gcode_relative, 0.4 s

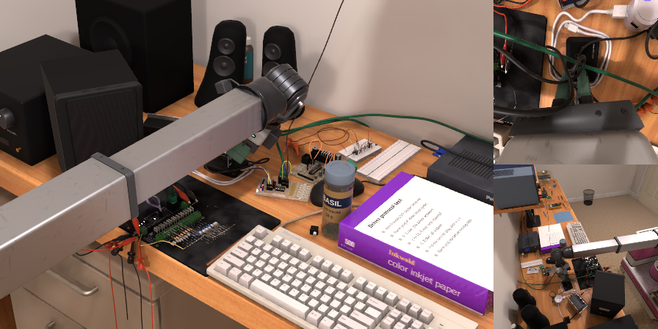R -30 -1089 801, 47 17 -86, 34 -94 -1, 10. Camera -924 -2 1661, 53 -66 -53, -78 -63 1

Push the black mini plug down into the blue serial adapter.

G91 G1 X-0.2 Y0.4 Z-3.1 A0.0 B0.0 C0.0 S0.8
